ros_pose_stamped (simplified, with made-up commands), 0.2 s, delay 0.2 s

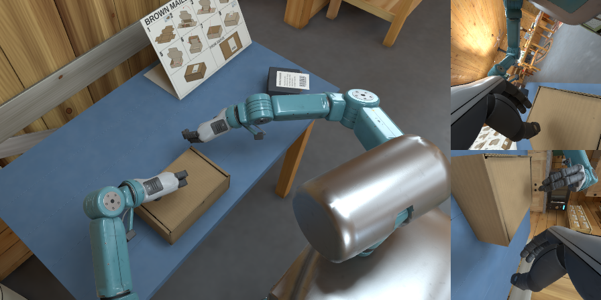R 619 -141 942, 75 -6 -66, 12 99 5, 34, tips 15 23 125, 21 71 126, 4 72 126. L 523 42 957, 22 -45 -86, 41 85 -34, 30, tips 15 -25 124, 21 -69 125, 4 -69 125. Base. Camera 119 324 1823, 36 -44 -82, -74 -67 3
right_pose: {position: {x: 0.6188, y: -0.1409, z: 0.9422}, orientation: {x: 0.067, y: 0.909, z: -0.001, w: 0.412}}
right_gripper: {position: 0.0340}
right_thumb: {thumb_x: 0.0151, thumb_y: 0.0226, thumb_z: 0.1248}
right_index: {index_x: 0.0209, index_y: 0.0714, index_z: 0.1255}
right_middle: {middle_x: 0.0044, middle_y: 0.0716, middle_z: 0.1257}
left_pose: {position: {x: 0.5234, y: 0.0419, z: 0.9568}, orientation: {x: 0.180, y: 0.948, z: -0.210, w: 0.158}}
left_gripper: {position: 0.0295}
left_thumb: {thumb_x: 0.0154, thumb_y: -0.0249, thumb_z: 0.1243}
left_index: {index_x: 0.0209, index_y: -0.0694, index_z: 0.1251}
left_middle: {middle_x: 0.0041, middle_y: -0.0695, middle_z: 0.1252}
base: {forward: 0.0000, left: 0.0000, turn_left: 0.000}

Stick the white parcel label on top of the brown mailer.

right_pose: {position: {x: 0.6122, y: -0.1872, z: 0.9375}, orientation: {x: 0.072, y: 0.833, z: -0.049, w: 0.547}}
right_thumb: {thumb_x: 0.0152, thumb_y: 0.0227, thumb_z: 0.1248}
right_index: {index_x: 0.0208, index_y: 0.0709, index_z: 0.1257}
right_middle: {middle_x: 0.0044, middle_y: 0.0718, middle_z: 0.1258}
left_pose: {position: {x: 0.5392, y: 0.0404, z: 0.9661}, orientation: {x: 0.050, y: 0.975, z: -0.195, w: 0.092}}
left_gripper: {position: 0.0296}
left_thumb: {thumb_x: 0.0155, thumb_y: -0.0245, thumb_z: 0.1243}
left_index: {index_x: 0.0208, index_y: -0.0688, index_z: 0.1251}
left_middle: {middle_x: 0.0041, middle_y: -0.0697, middle_z: 0.1253}
base: {forward: 0.0001, left: 0.0000, turn_left: 0.000}
